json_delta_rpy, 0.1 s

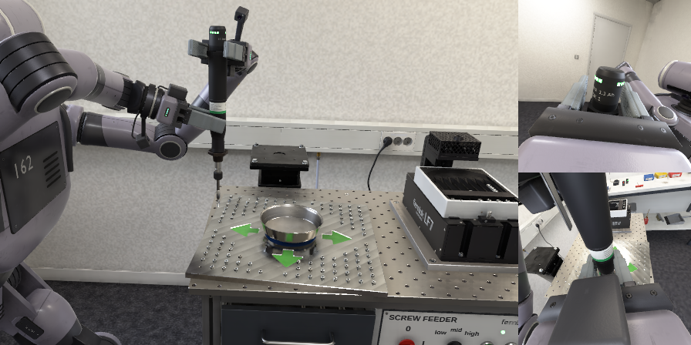R 479 110 288, 92 22 -33, 24 -97 2, 33. L 470 77 440, -23 -95 19, -97 24 0, 60. Camera 580 -783 526, -1 93 -36, 100 2 3

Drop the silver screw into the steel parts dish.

{"right": {"grip": 0.25}, "left": {"position": {"x": 0.6, "y": 3.2, "z": -0.7}}}
